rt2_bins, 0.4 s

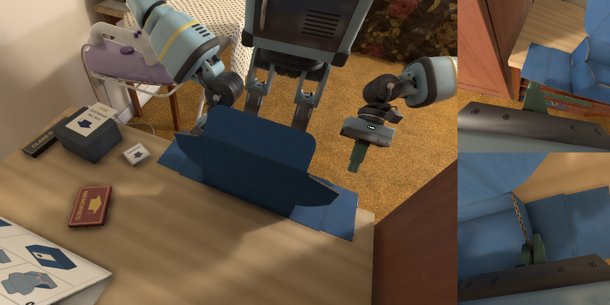R 453 -104 17, 22 -2 -98, -9 -100 0, 3. L 368 245 49, 76 -4 -65, -3 -100 3, 0. Base. Camera 838 43 565, -60 -17 -78, -33 94 4

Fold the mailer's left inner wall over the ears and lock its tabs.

0 128 128 128 128 128 128 255 121 132 118 133 123 124 255 128 128 128
